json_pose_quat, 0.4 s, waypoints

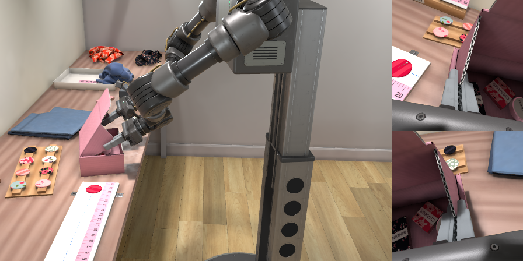R 537 -237 109, 82 9 -57, 10 -99 -1, 2. L 514 -28 108, 87 9 -49, 11 -99 0, 2. Base. Camera 395 1449 809, -11 -91 -40, -99 12 2
{"right": {"position": [0.537, -0.237, 0.109], "rotation": [0.027, -0.884, -0.044, -0.464], "gripper": 0.002}, "left": {"position": [0.514, -0.028, 0.108], "rotation": [0.027, -0.861, -0.045, -0.505], "gripper": 0.002}, "base": [0.000, 0.000, 0.000]}

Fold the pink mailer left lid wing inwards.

{"right": {"position": [0.538, -0.237, 0.108], "rotation": [0.024, -0.885, -0.042, -0.462], "gripper": 0.048}, "left": {"position": [0.515, -0.028, 0.108], "rotation": [0.026, -0.860, -0.046, -0.507], "gripper": 0.000}}
